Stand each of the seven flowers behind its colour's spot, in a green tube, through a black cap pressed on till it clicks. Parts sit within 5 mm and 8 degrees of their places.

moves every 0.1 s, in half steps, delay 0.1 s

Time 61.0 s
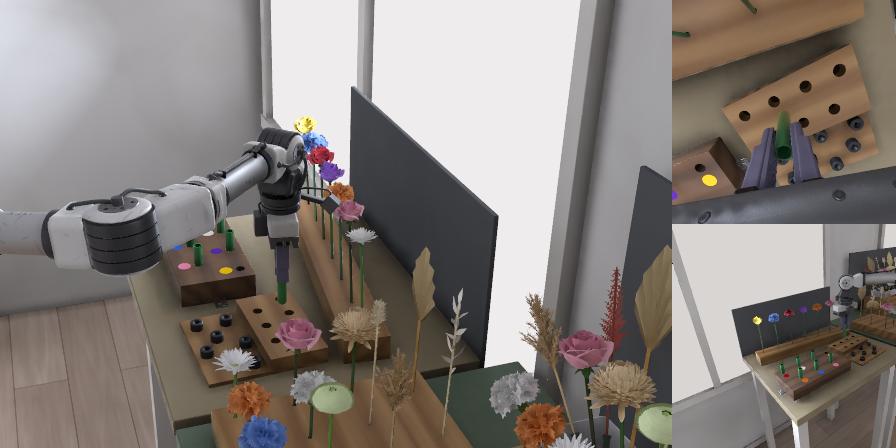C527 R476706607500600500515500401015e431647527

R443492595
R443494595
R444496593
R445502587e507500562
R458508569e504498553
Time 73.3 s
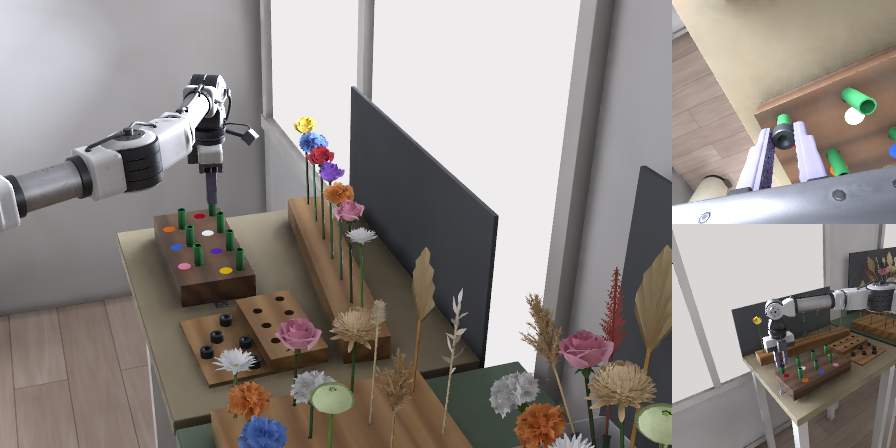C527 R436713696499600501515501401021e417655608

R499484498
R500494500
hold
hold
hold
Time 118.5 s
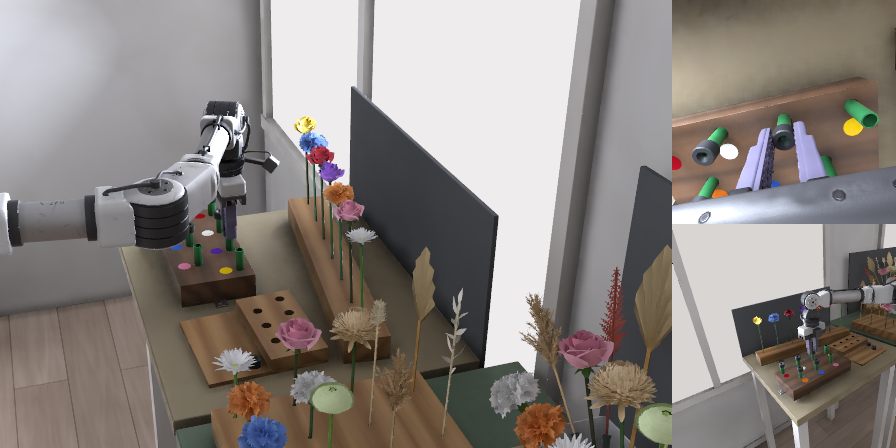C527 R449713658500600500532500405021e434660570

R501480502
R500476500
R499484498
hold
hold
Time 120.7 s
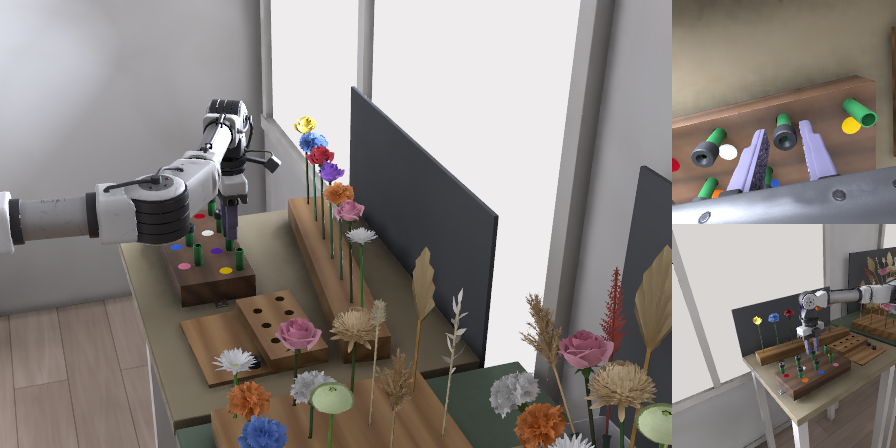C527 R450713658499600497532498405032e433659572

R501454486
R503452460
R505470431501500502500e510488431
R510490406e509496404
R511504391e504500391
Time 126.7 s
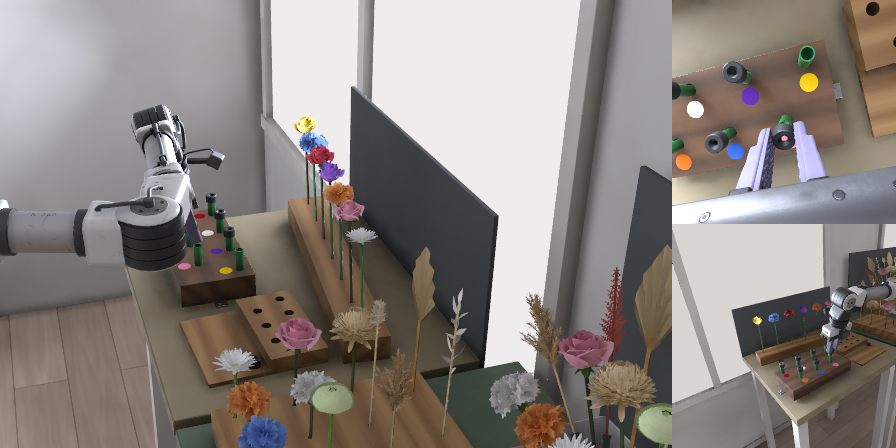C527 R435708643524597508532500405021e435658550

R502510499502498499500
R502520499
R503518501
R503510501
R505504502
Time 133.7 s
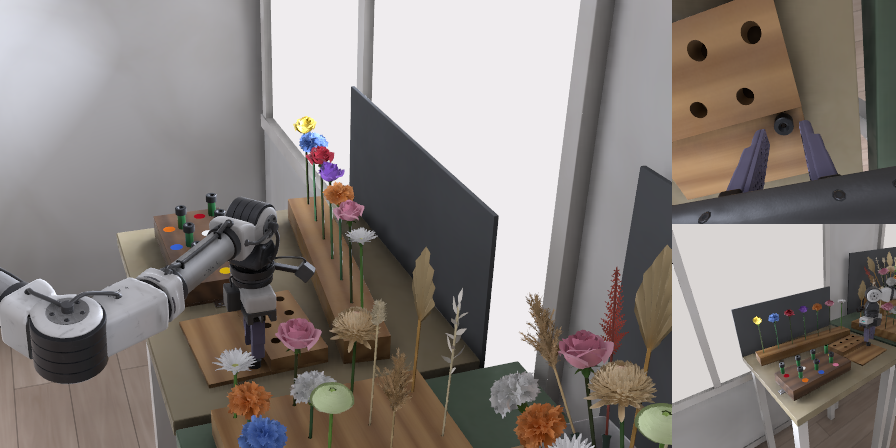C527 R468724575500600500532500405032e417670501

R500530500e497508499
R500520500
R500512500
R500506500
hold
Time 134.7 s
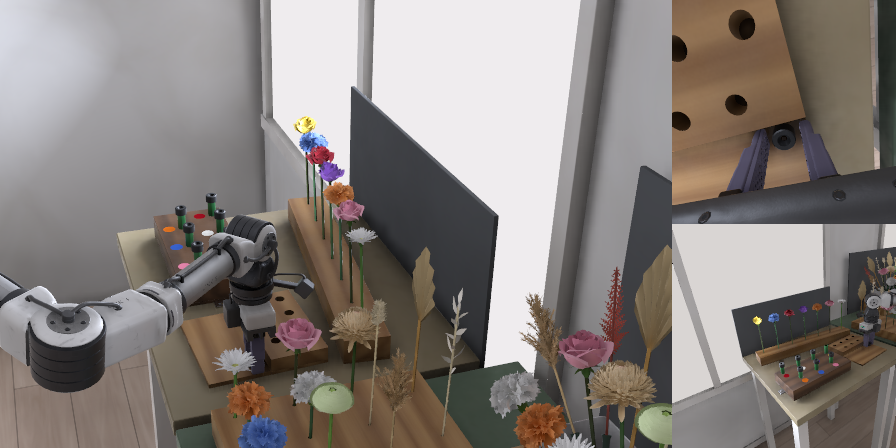C527 R468731575500600501532501405030e416673500

hold
hold
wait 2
R499478503
R499458510499500498500
R492452536500500496500
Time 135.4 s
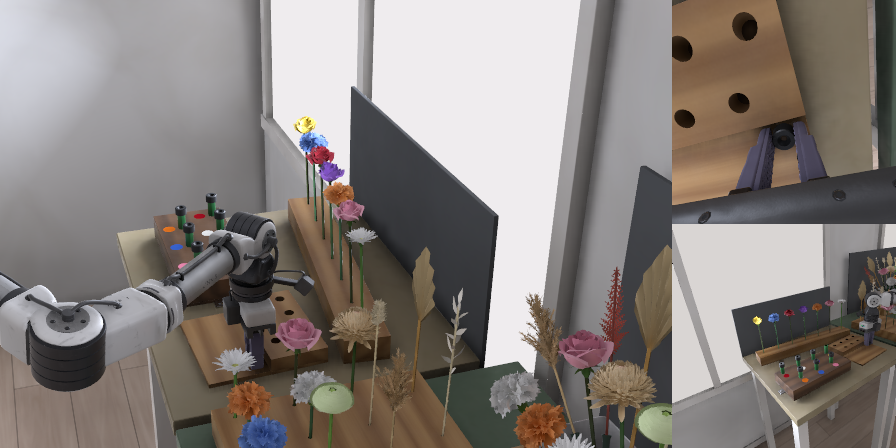C527 R468728575501600501532501405021e416672500

R486460562502500495500e523482529
R485464584502500492500e531482544
R483466594503500489500e533480548
R480468600505500488500e535486559
R480470600505500488500e533486560
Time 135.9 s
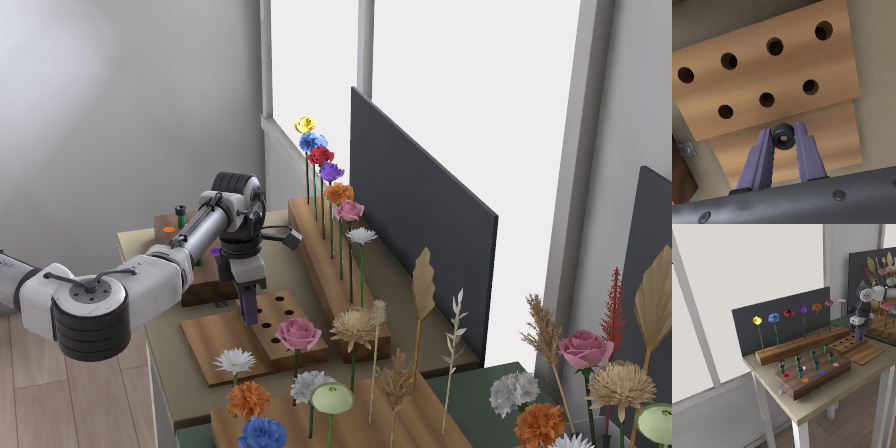C527 R464718594508600502532500405021e423667509

R481470602506500490500e533482569
R481474602505500488500
R483472601505500488500
R482474599503500489500
R481476597504500491500e521484580
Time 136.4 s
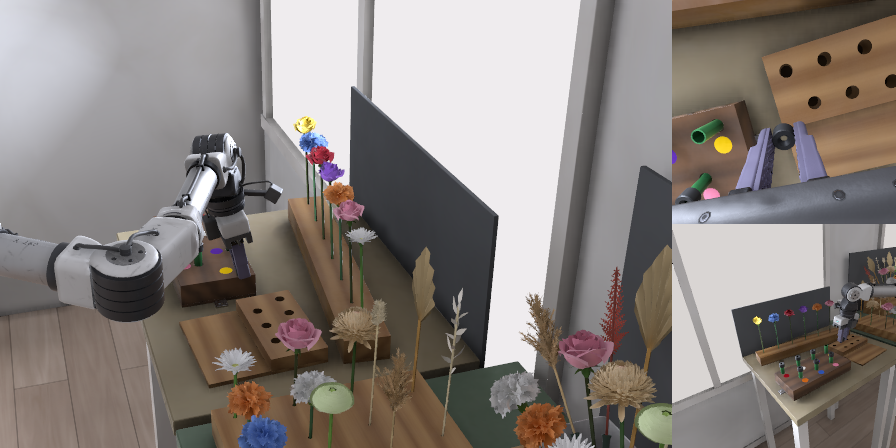C527 R459711620517598506532500405021e431664527

R480482593504498491500e516484575
R486490574504500491500e510490560
R491500550503500494500e506494545
R496502525e503496521
Re500504504
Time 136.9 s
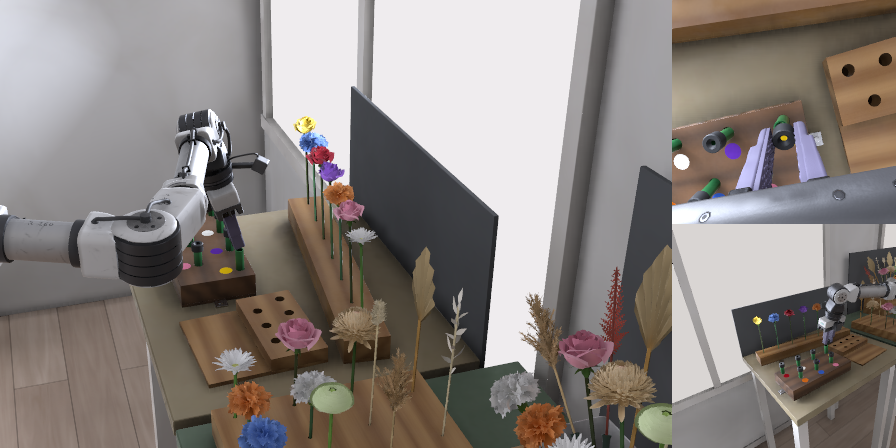C527 R456708639524597509532501405021e434660544

hold
hold
hold
hold
R500510500499500498500
R500520500
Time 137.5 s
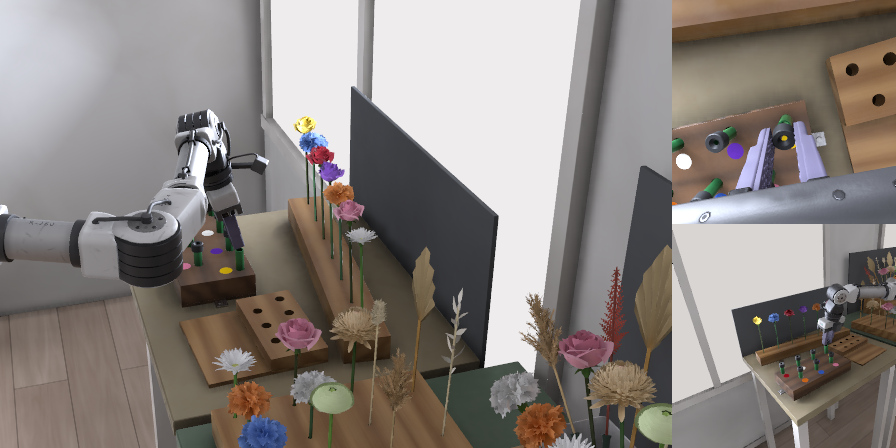C527 R455708639524597509532501405021e435661544

R501520502
R505510502
R508504502
R508502502
R506502503
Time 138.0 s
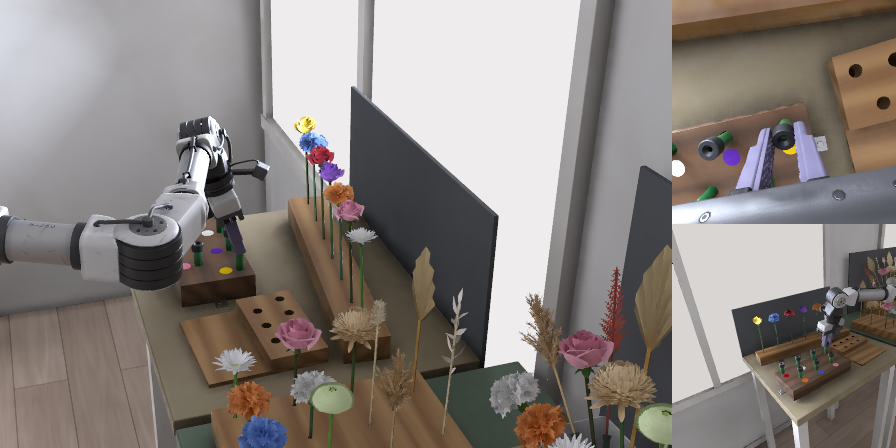C527 R456711639525597509532500405021e434663545

R506502503499500503500
R503502501494500515500
R502504499491500525500
R497506499490500531500
R495506498490500531500e502500533
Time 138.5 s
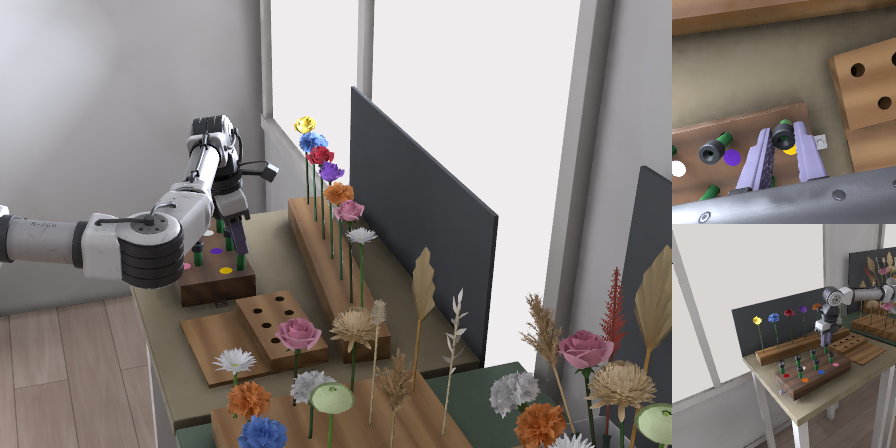C527 R457712640515599505532500405021e435663548

R495504498493500520500
hold
hold
hold
R500508500
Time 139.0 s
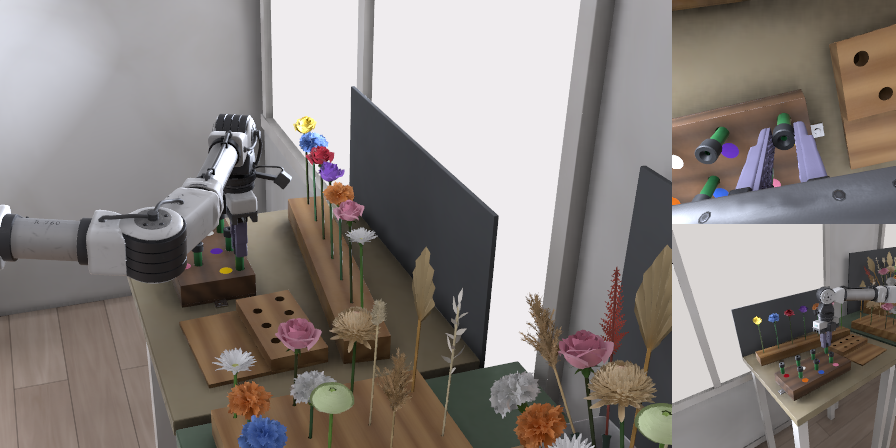C527 R456713639500600501532500405021e435663552

R500518500
R500522500
R500530500
R500530500498500501500
R500528500
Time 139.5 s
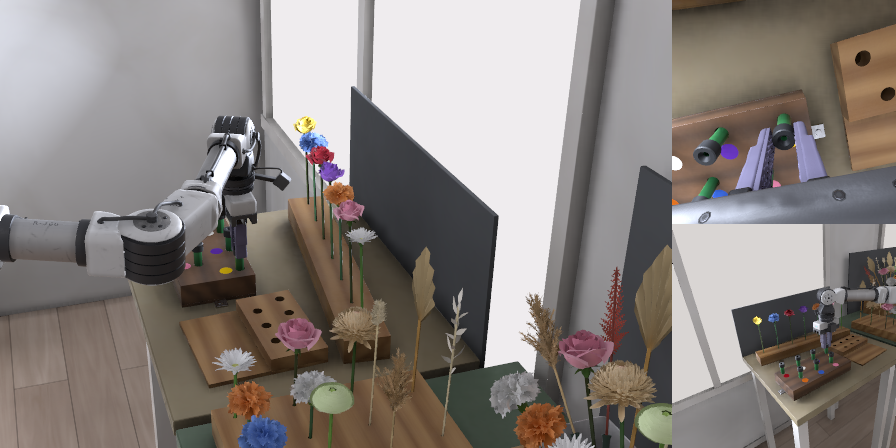C527 R456714639501600501532501405021e435664552

R500518500
R500506500
R500492500
R500480500
R500476500
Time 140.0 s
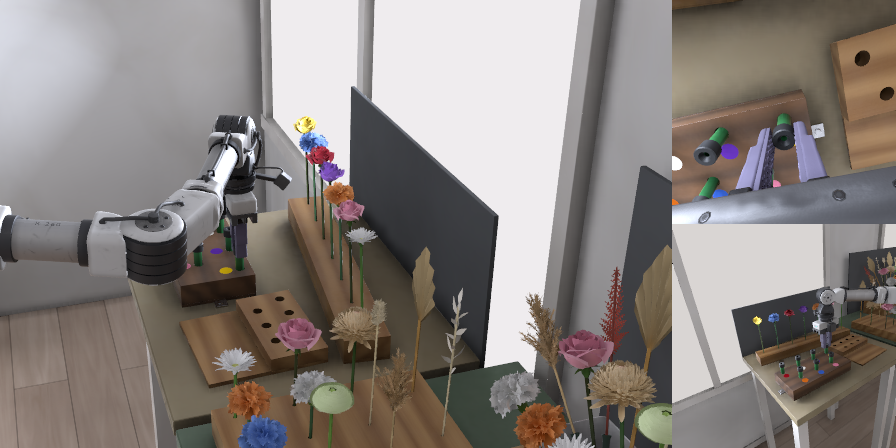C527 R456713639500600500532500405021e435664552

R500484500
hold
hold
hold
R499508498496500502500
R499518498495500503500e500498509
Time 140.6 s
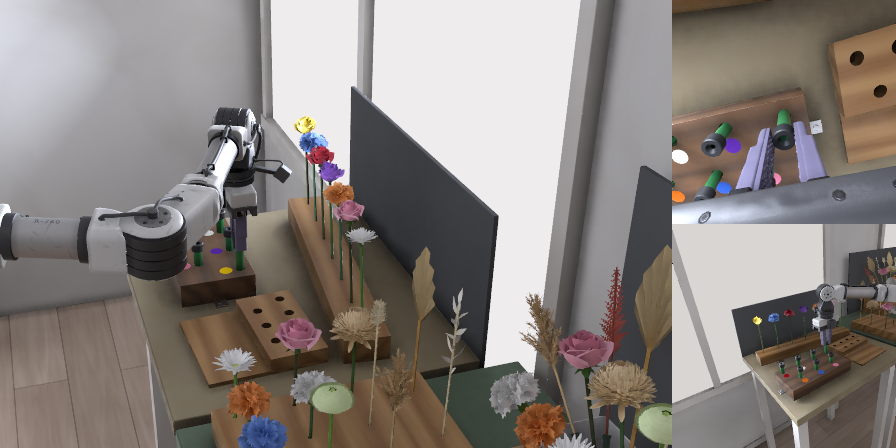C527 R456710639500600500532500405021e435663553

R500520500495500503500
R499514498496500502511
R499508498
hold
hold
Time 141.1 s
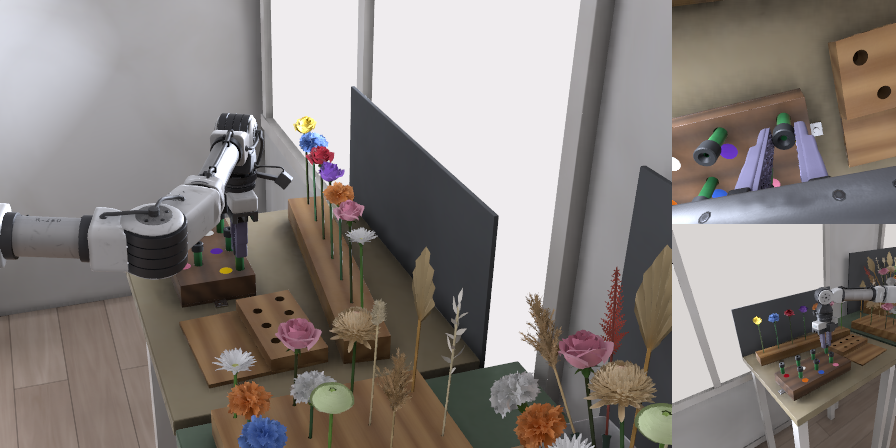C527 R456713639499600497532498405030e435663554

hold
hold
hold
hold
hold
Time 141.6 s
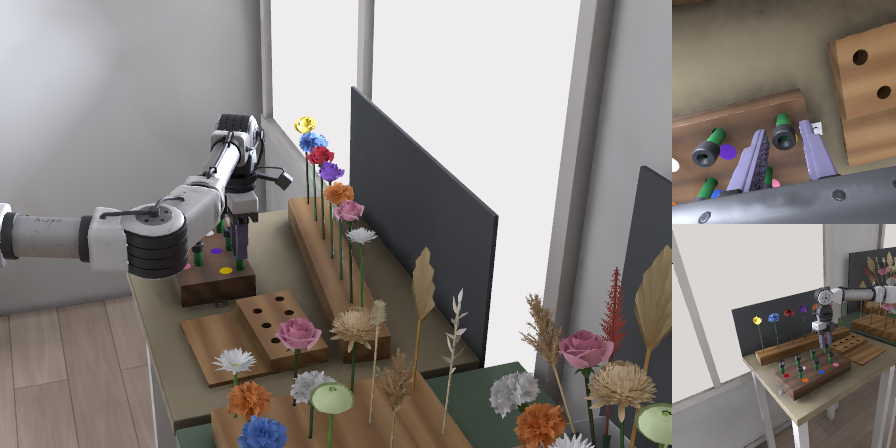C527 R456713639499600497532498405032e435663554

hold
hold
hold
hold
hold
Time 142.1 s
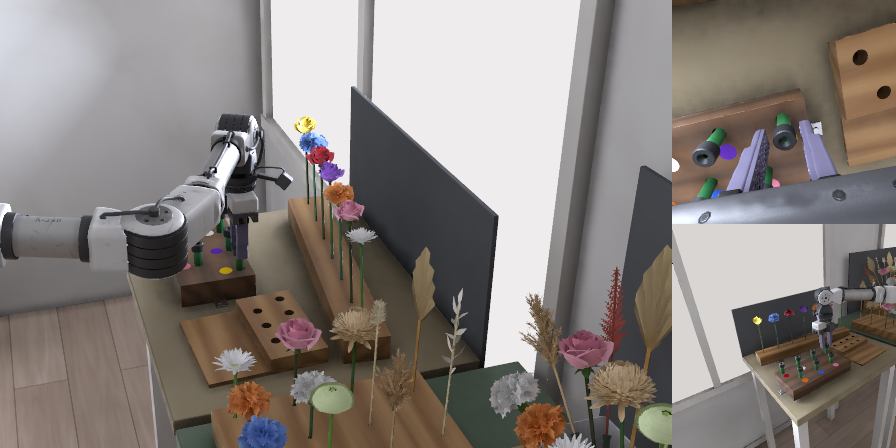C527 R456713639499600497532498405032e435663554

hold
hold
hold
hold
hold
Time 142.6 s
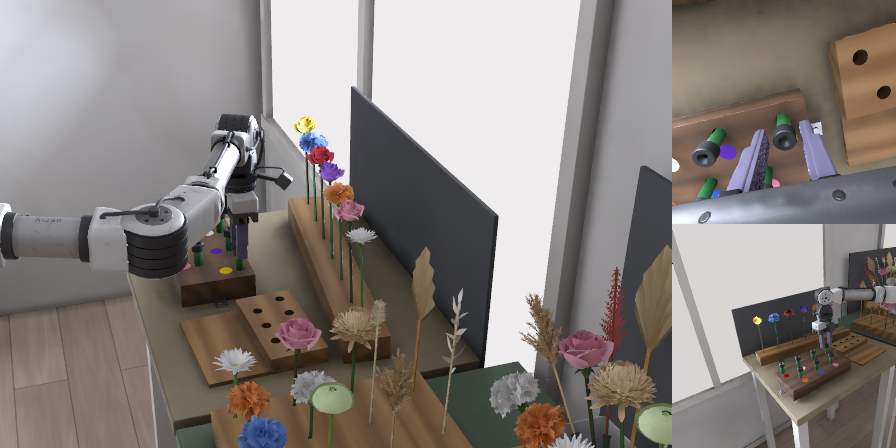C527 R456713639499600497532498405032e435663554

R500474500502500499500
R505450504503500496500
R516446516507502487500
R524462528508502477485
R526478531509502475500
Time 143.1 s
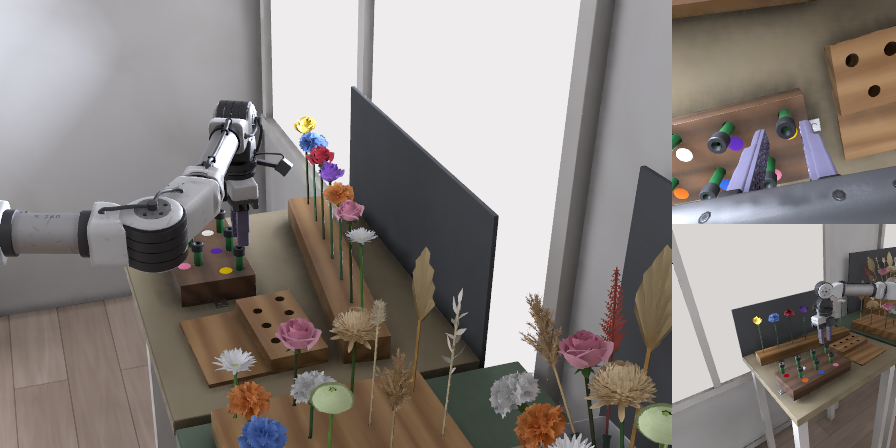C527 R457706641503600499531499405032e435660554

R524486528507502476500e500484509
R522490524506502478500e499484503
R522492524507500480500e499484503
R521494522507500480500e499490503
R522490524507502480500e499494507
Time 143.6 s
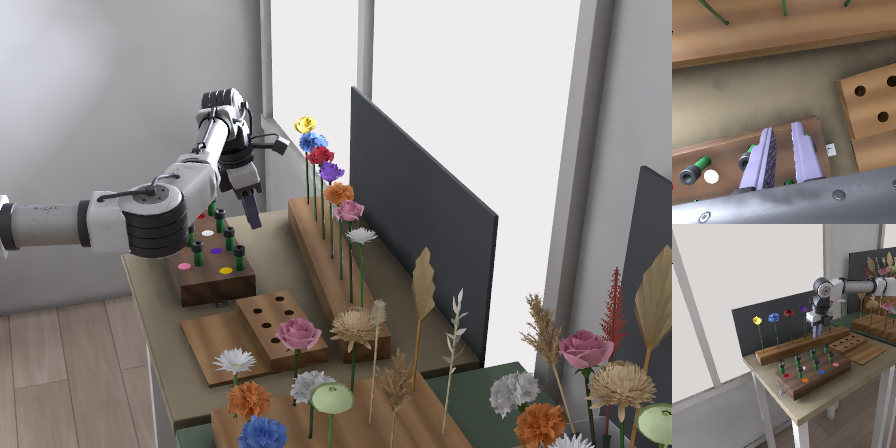C527 R464702647523597505530498405017e435656556

R521492522507502480500e500498509
R522492524506502478500e499492507
R521494522506502478500e499492507
R521494522505502479500
R522492524506502481500
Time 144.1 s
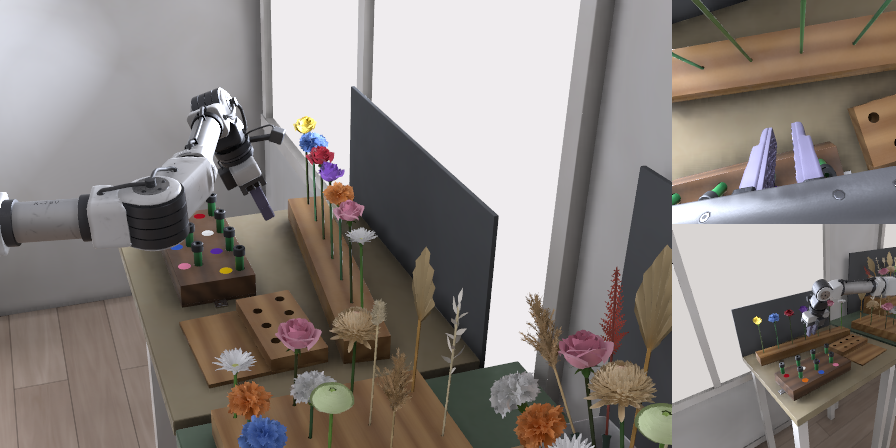C527 R469700653541591510528499404017e435654558

R522492524507502480500
R523492521506500478500
R523492521506500478500
R522492524506502478500
R525492525506502478500
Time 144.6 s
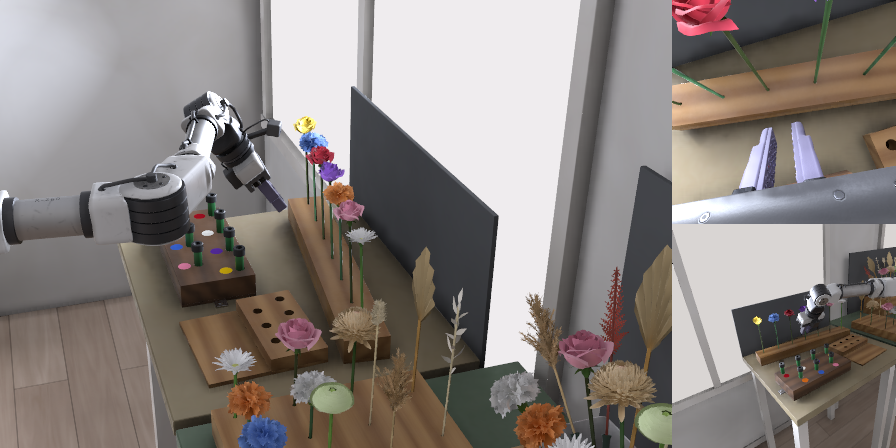C527 R475698659556581514526498404017e435653561

R533488532508502473500e497494524
R543486536509502467500e497496527
R546492534508502473500e497504531
R543502524504502482500e496506523
R528504514
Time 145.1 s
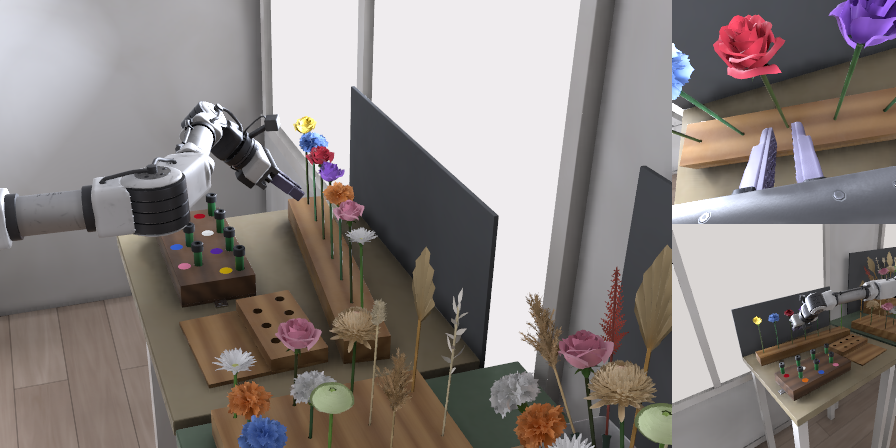C527 R484695667574565517524499403017e434653567

hold
R501496502502500499500
R499498498
hold
R503502501
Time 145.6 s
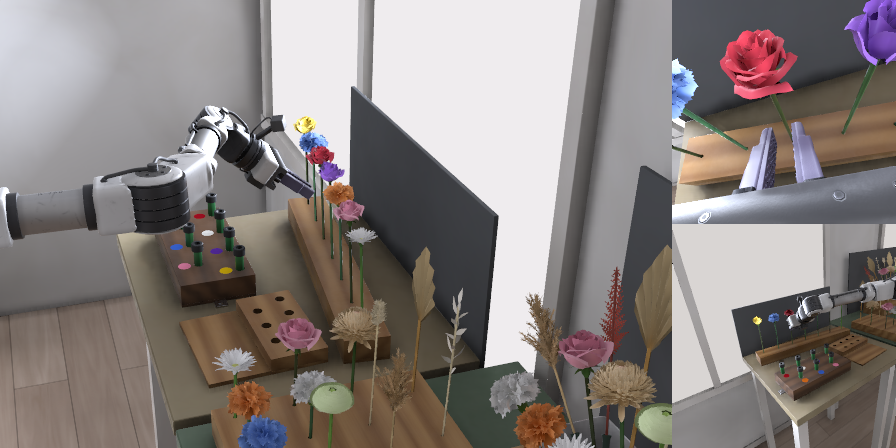C527 R488696669577562518523499403017e434654569

R516506505
R533508509
R540506510
R534502508
R521500505497498499500
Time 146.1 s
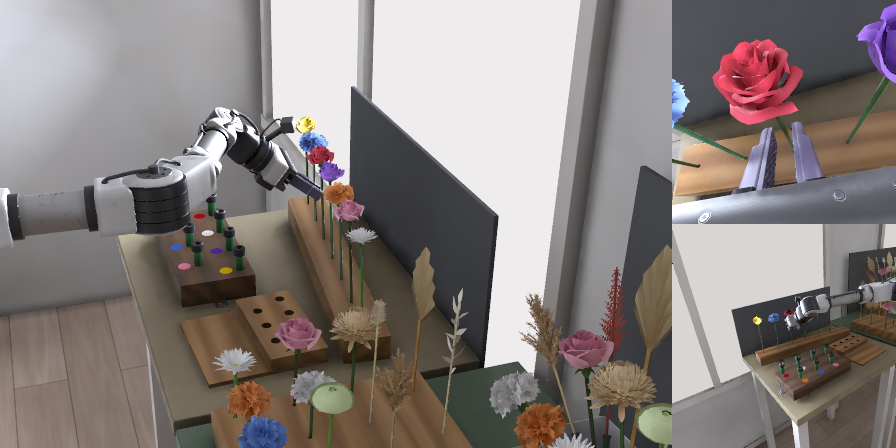C527 R493697670576562517523499403017e433655571

hold
R500500500500500500500
R500500500502500499489
R500500500500500500500
hold
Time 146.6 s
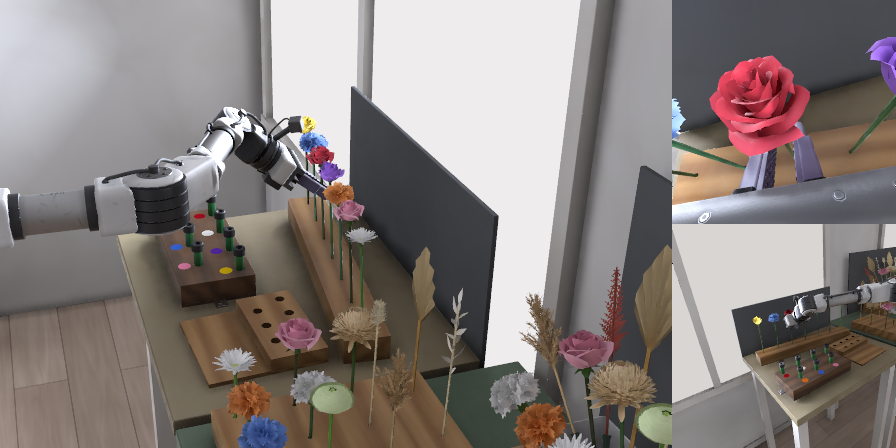C527 R496697671577562518524498403017e433656573

R500500500
hold
hold
hold
hold
R500478500e499480498
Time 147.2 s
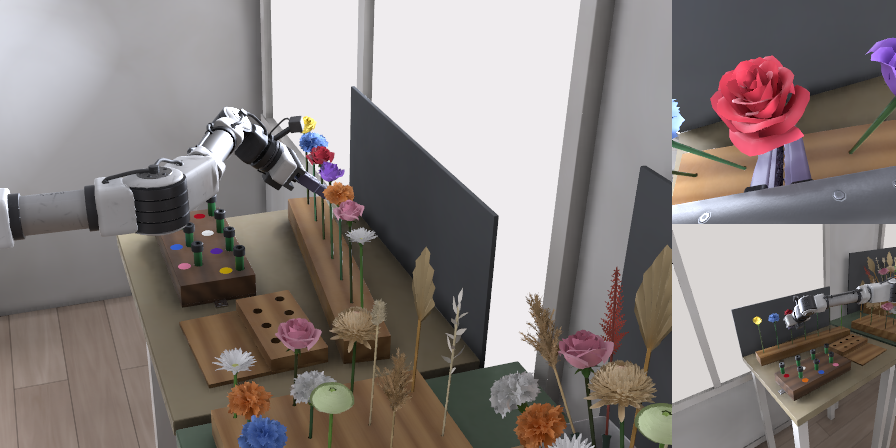C527 R496697671576562517524498403004e433656573

R498452501
R498430501
R494430501
R477436508500498500500
R453450519500496500500e495468503
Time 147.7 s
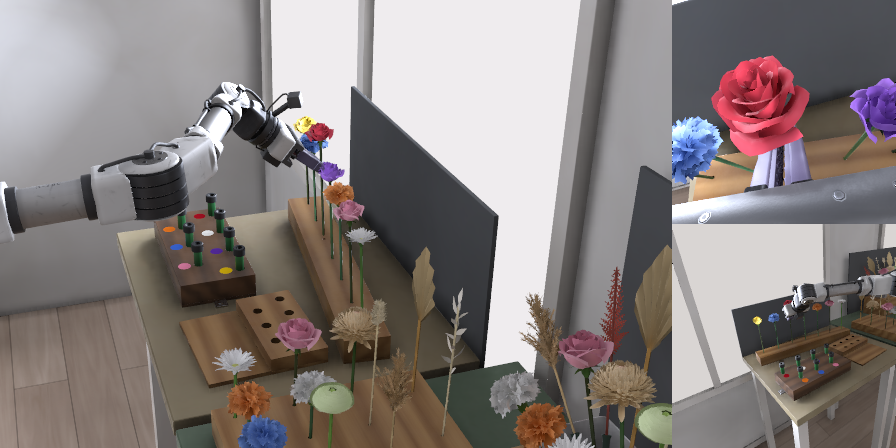C527 R495683671576562518524498403004e433650573

R426462532500494500500e493472513
R407472538500494500500e492476518
R398476543500492500500e491484525
R400478546500492500500e488484536
R399480549500492500500e485484540
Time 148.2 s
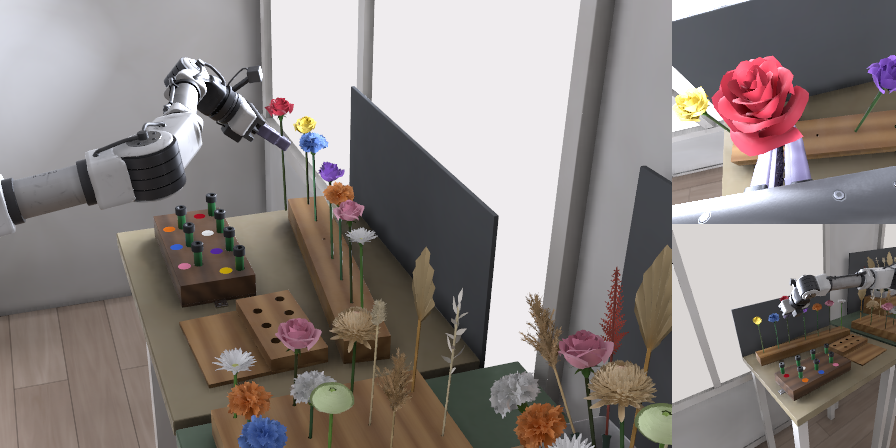C527 R474675680575562522530498405004e431643576

R397482550498492501500e483486544
R396482548498490501500e480486547
R398484547500490500500e479488548
R406488545501492502500e478488547
R417494539501494502500
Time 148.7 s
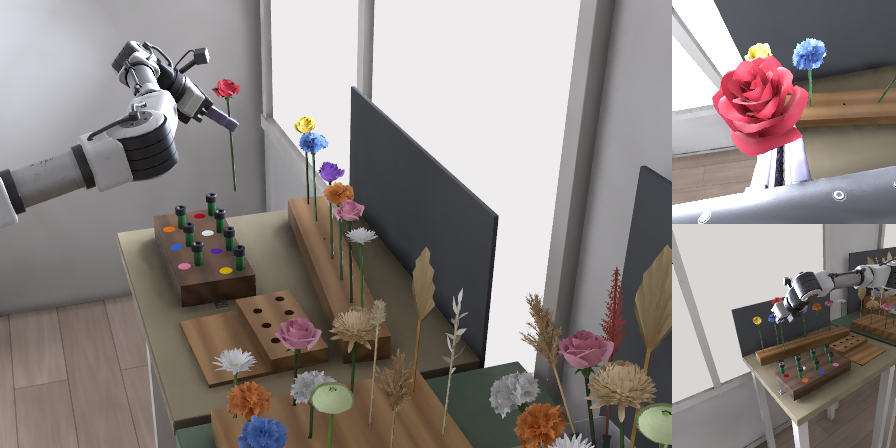C527 R448670692573562528537498407004e426640587

R442510527500496500500
R466522517500496500500
R486520508
hold
hold
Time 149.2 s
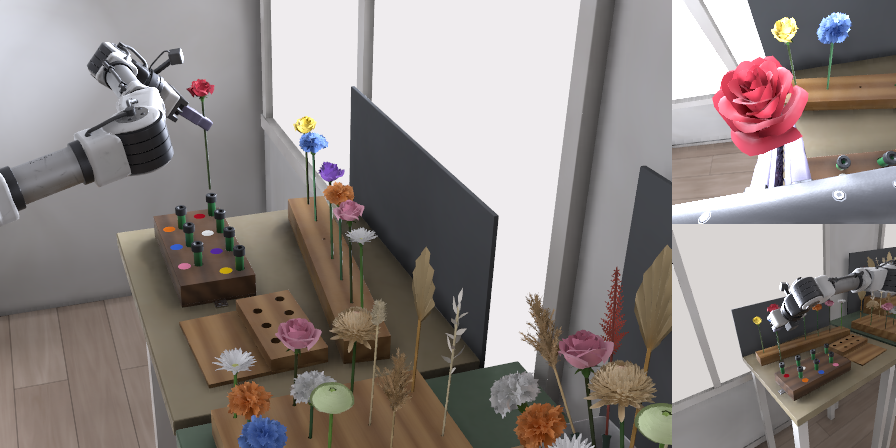C527 R437673698572563530540498408004e423640594

hold
R502510499
R502522499
R502528499
R503530501
R503542501e502516504
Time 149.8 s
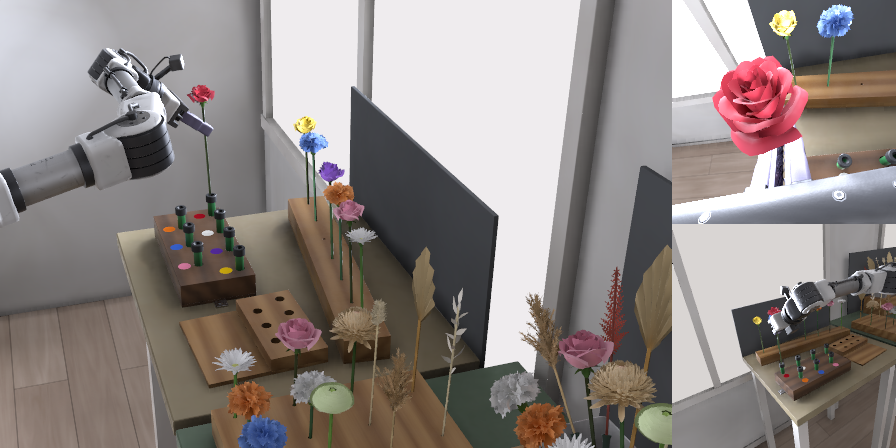C527 R437676697572563530540498408004e424643594

R500556500e502520504
R502564499e502524504
R502564499
R502554499
R499542498
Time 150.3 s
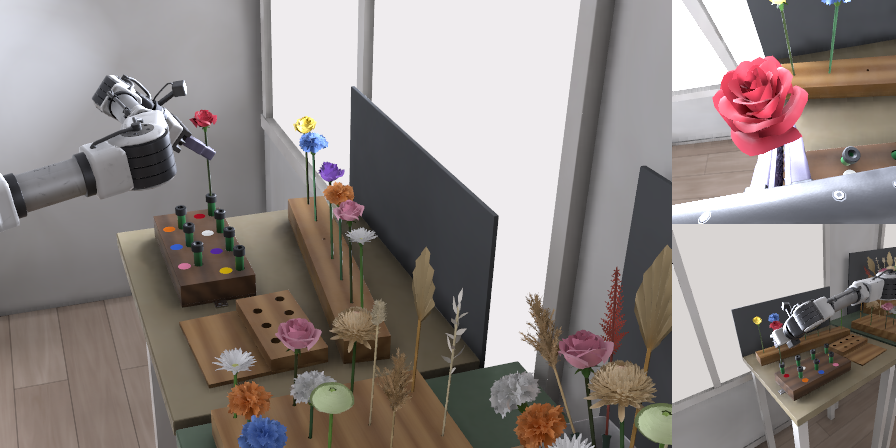C527 R438690698572562530540498408004e424648595

R500522500
hold
R500502500498500501500
hold
hold
R500502500500500500520
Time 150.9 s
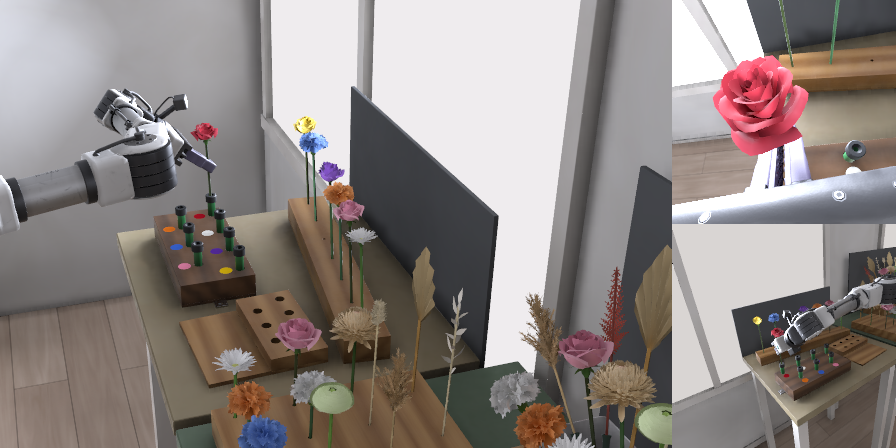C527 R438695697572563530540498408004e425652595

hold
hold
hold
hold
R500498500
hold
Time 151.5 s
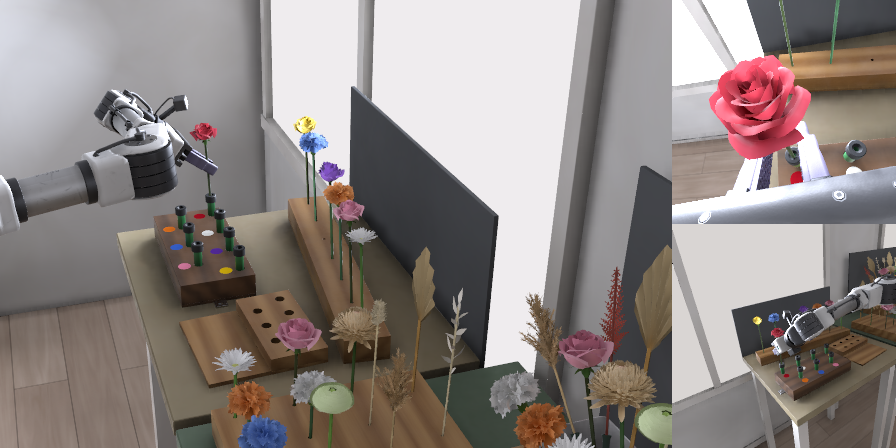C527 R438696697572563530540498408024e425652595

hold
hold
R497498499501500497500
R495498498500500496482
hold
hold
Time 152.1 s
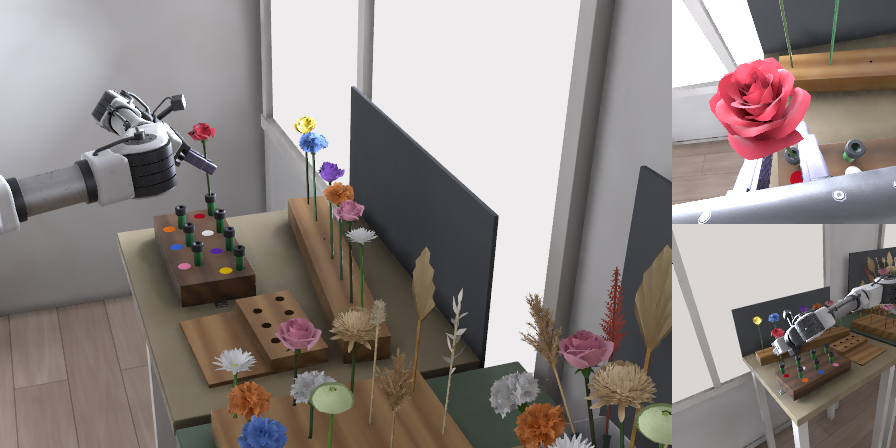C527 R437695697573561530540497408024e425652595

hold
hold
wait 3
R501498502
R499496503499500503500
hold
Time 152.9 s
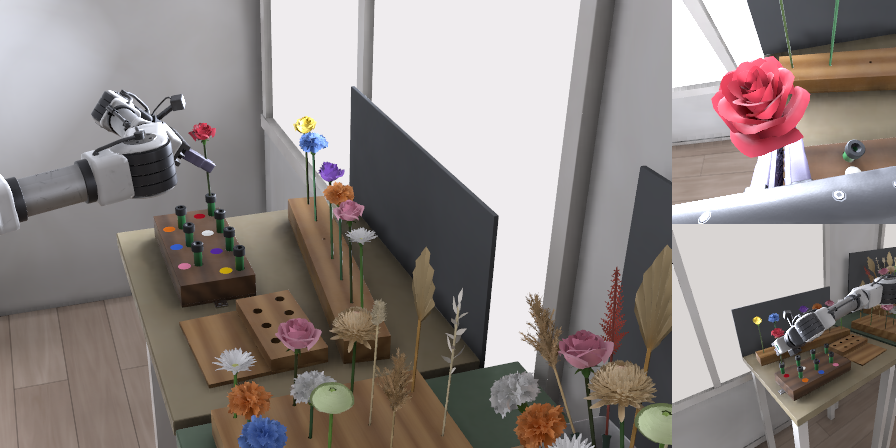C527 R437695697573561530540497408004e424651595

hold
R504500500501500502500
R508500498502500504500
R509500495503500505500
R507500496503500505500
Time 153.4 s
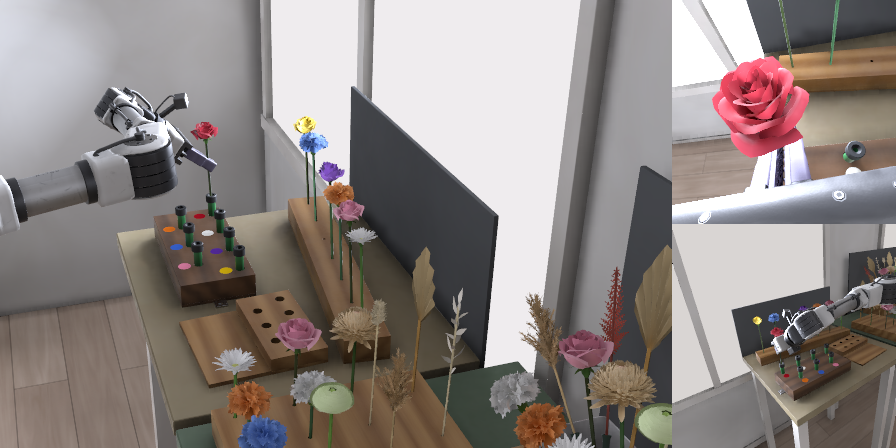C527 R438695697571563530540499408004e425652595

R505500497
hold
hold
R499500498503500501500
R498502496504500500500
R498504496504500500500
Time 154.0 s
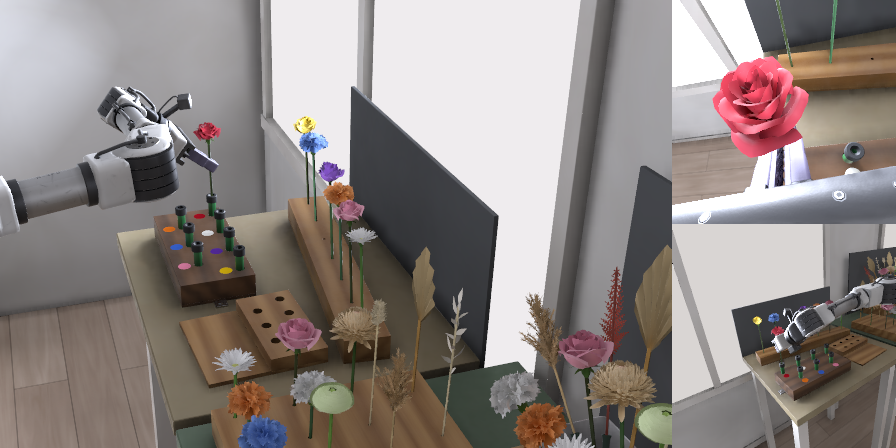C527 R439695697570564531540501408004e426652593

hold
R500504500
hold
hold
R500502500500500500520
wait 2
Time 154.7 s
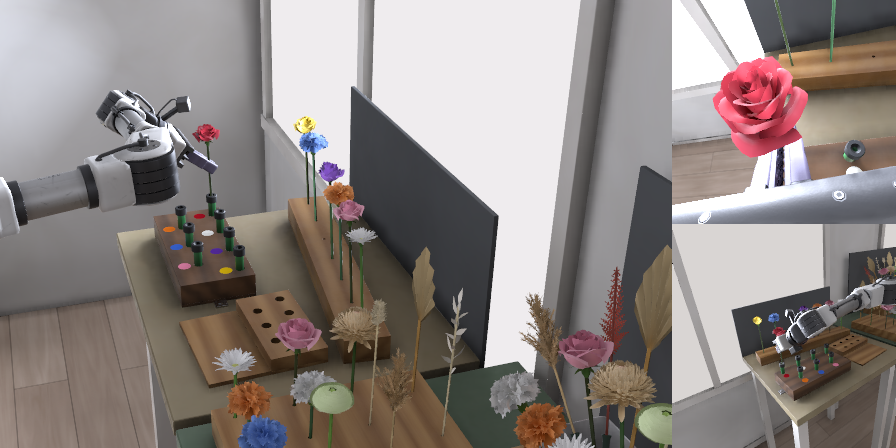C527 R438695696570563533540503408004e426653592

hold
hold
hold
hold
hold
R499498498502500499500
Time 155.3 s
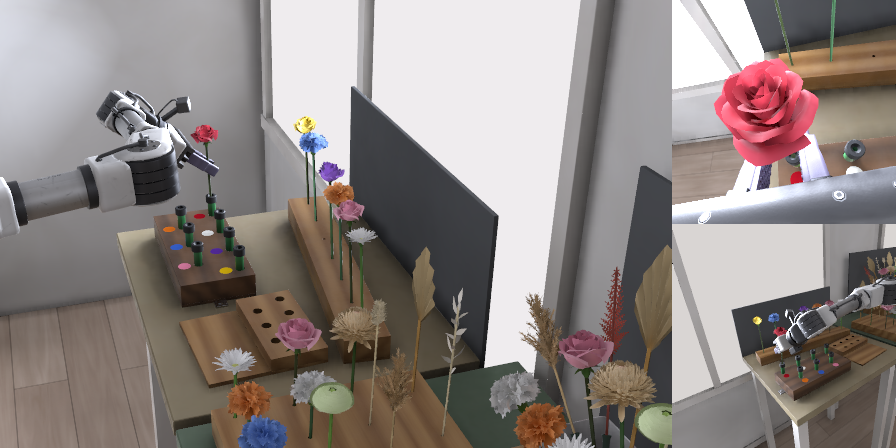C527 R438696696570563533540503408024e426653592

R498496496504500498483e502490495
R500498496504500498500e504494491
hold
R500500500
hold
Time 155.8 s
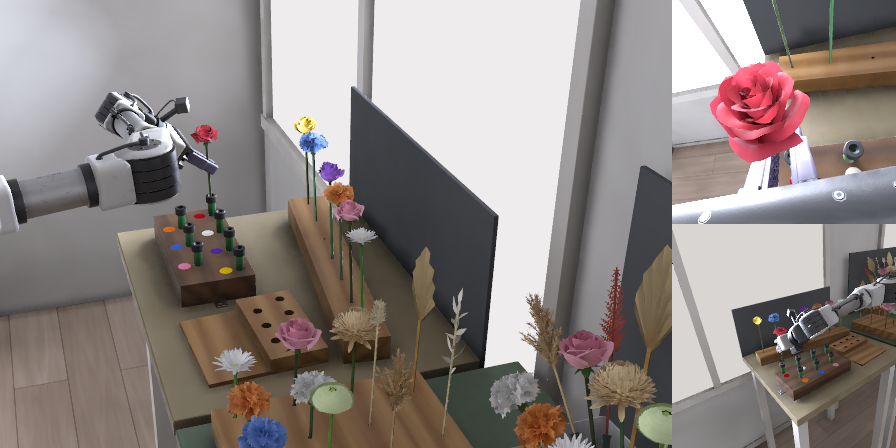C527 R438695696571562534540504408005e427652591

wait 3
R499498498
R499496498497500499500
R499496498
hold
R502500504498500501500
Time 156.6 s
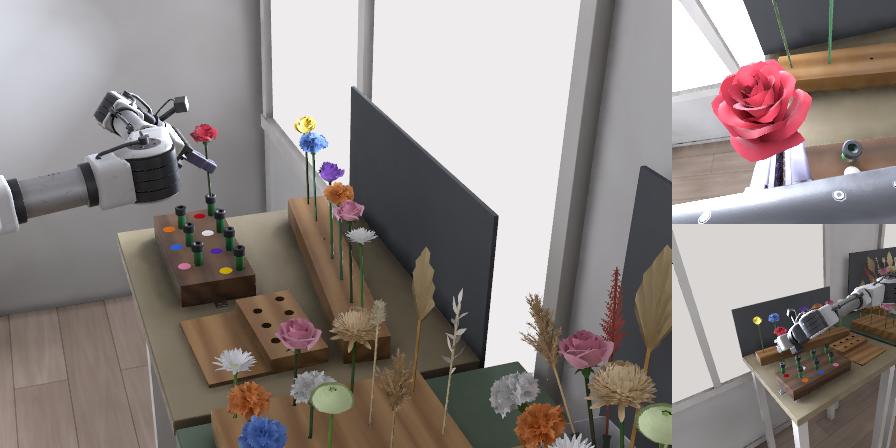C527 R438695695571562533540503408005e427652592

R504500507496500502500
R503500510495500503500
R504500507495500503500
R503500505
R501500502
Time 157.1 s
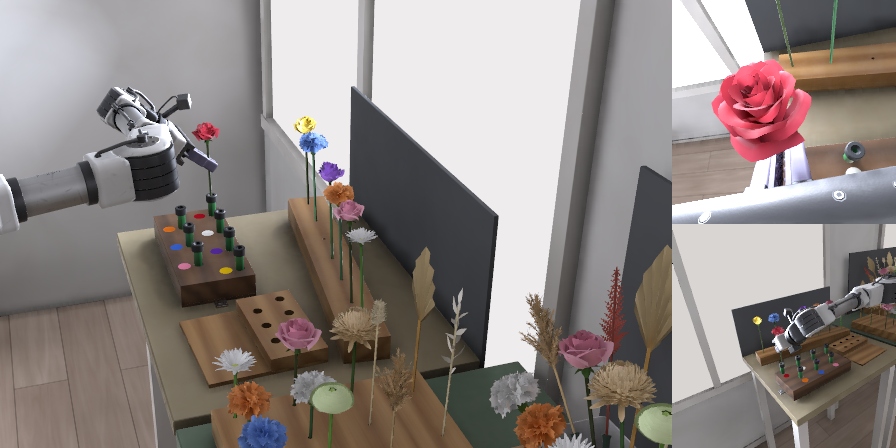C527 R439695697570564531540501408005e426652593

hold
hold
R499500503496500497500
R496500505494500497500
R496502505
R500504500
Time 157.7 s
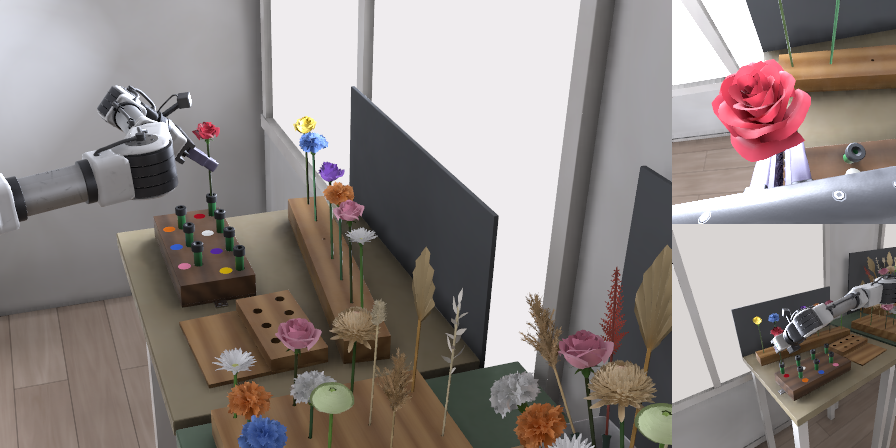C527 R438695698571564530540498408005e425651595

hold
hold
hold
R500500500500500500519
hold
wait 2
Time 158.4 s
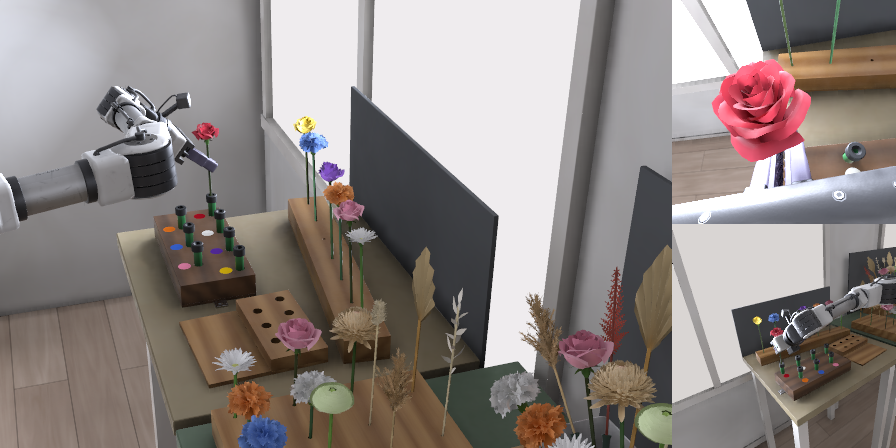C527 R438695698571564529540498408005e425652595

hold
hold
hold
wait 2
R481500490
R468498474e505492488
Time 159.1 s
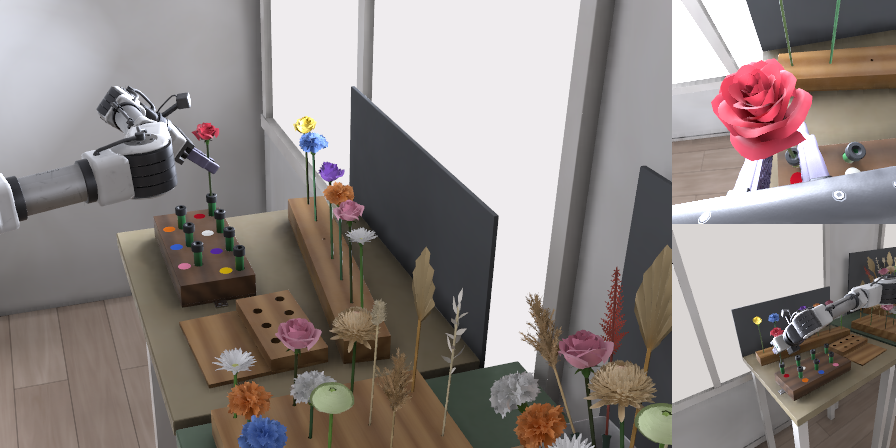C527 R438695698571564529540498408024e425652595

R478498453e513488470
R509496433500500500493e524488444
R536498416e533496415
R553500405500500500500e534494399
R560500401e528492393
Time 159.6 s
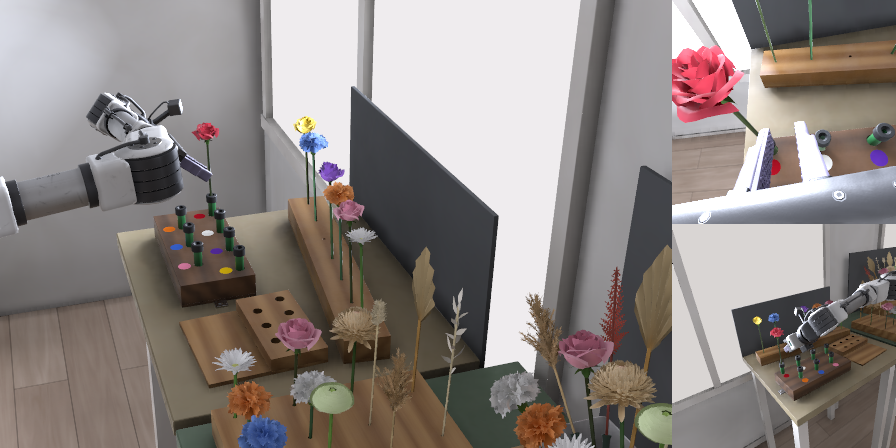C527 R437695685571564530540498409024e429650584

R561500403e522492390
R563500404e514494389
R563500404e508496386
R562500402e501498385
R563498404502500499500e493496387
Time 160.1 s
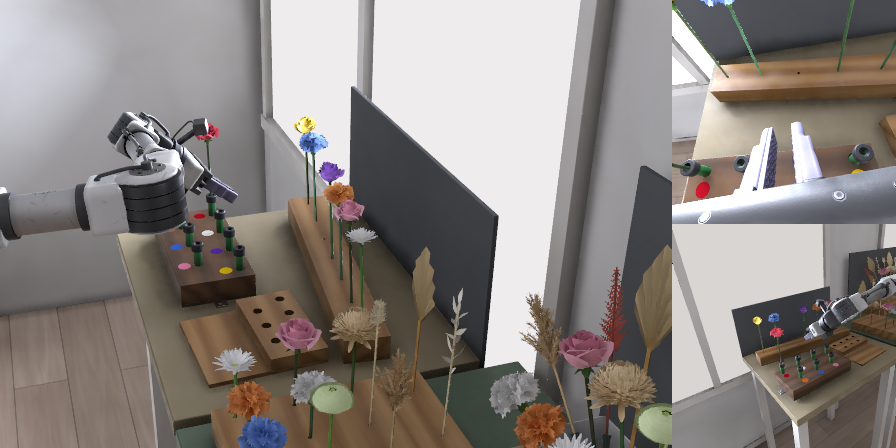C527 R453695659571564530540498409017e434648556

R563500404e486498391
R563502404e480500392
R563500404e474500398
R564498405e469502403
R564500405e465500412
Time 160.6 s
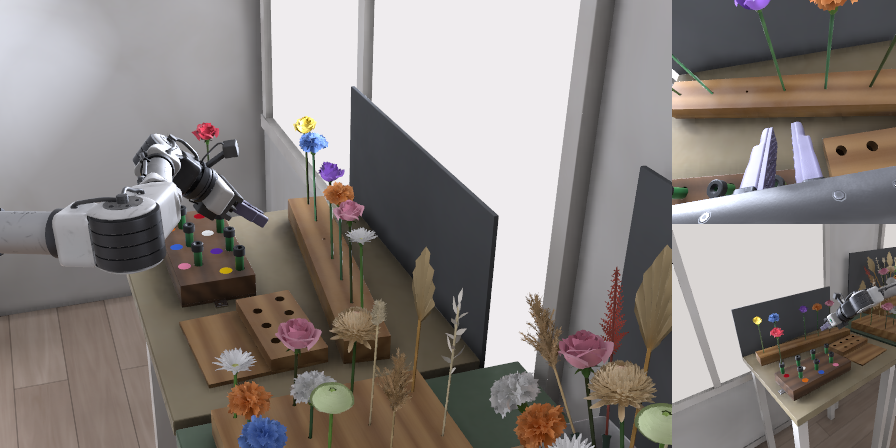C527 R469695634571563530540498409017e431648527

R566502404e461500412
R566502404e459498422
R566500404502502499500e459500429
R564500405e458498436
R565500407e460498444
